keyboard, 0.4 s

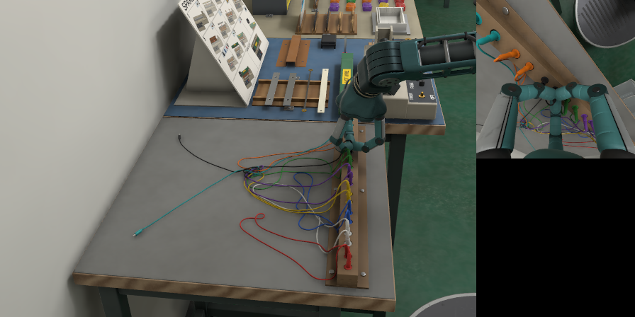R 196 642 1014, -13 99 5, 12 7 -99, 0, tips 0 -8 135, 6 3 135, -9 5 135. Base. Camera 677, -3 54 84, 100 6 0

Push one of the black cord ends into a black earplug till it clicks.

> a2 r9 w1 l1 z13 thumb 0 -22 12 index 24 14 18 middle -24 13 18
